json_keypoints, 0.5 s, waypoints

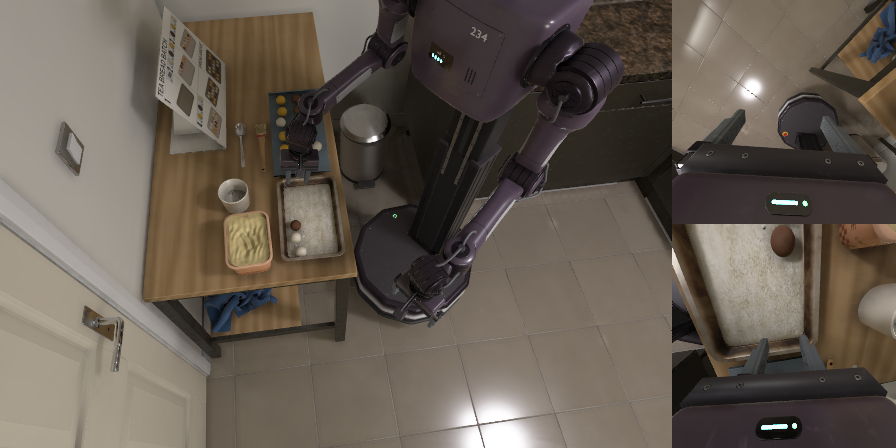R 364 -292 872, 12 -7 -99, 80 -59 14, 44. L 423 240 926, 0 0 -100, 0 -100 0, 110. Base. Camera 824 370 2014, -34 -35 -87, -73 68 1
{"right": {"points": [349.0, -284.0, 990.5, 338.3, -273.0, 867.3, 389.4, -310.7, 876.2]}, "left": {"points": [423.3, 239.2, 1045.7, 423.0, 174.6, 925.5, 422.6, 304.6, 925.9]}, "base": [0.0, 0.0, 0.000]}

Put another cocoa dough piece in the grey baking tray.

{"right": {"points": [282.0, -359.4, 999.8, 259.2, -341.1, 879.1, 309.1, -381.2, 880.6]}, "left": {"points": [423.3, 239.9, 1045.5, 423.2, 175.4, 925.3, 422.8, 305.4, 925.7]}}
